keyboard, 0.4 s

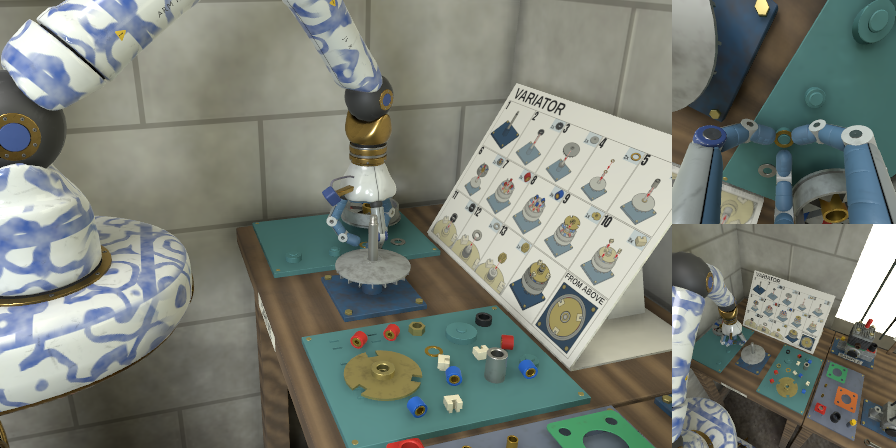R 51 448 944, 0 100 0, -33 0 94, 22, tips 0 -19 133, 16 9 133, -17 10 132. Base. Camera 1265, 0 40 92, 100 0 0

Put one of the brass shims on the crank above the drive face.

> x20 thumb 0 -1 0 index 0 0 -1 middle 4 -3 0
